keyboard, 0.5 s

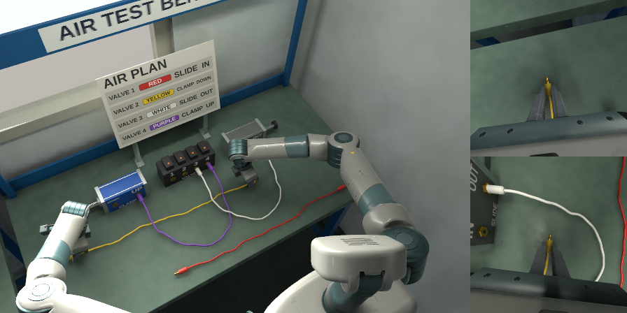R 133 1360 821, 23 97 12, 45 0 -89, 14. L -472 1360 511, -23 97 -12, -46 0 89, 14. Base. Camera 2235, 4 82 57, 100 -5 0

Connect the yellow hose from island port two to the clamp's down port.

R> a5 r68 s3 q6 x14 L> d5 r68 w1 e6 x14
